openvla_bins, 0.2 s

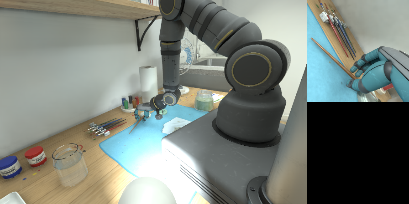R -62 85 702, -20 77 60, -89 -40 22, 14, tips 13 26 105, 20 52 105, 5 53 105. Base. Camera 1128, -6 -92 -39

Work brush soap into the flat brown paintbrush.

128 128 128 128 128 128 20 128 132 128 128 125 128 128 125 128 128 128 128
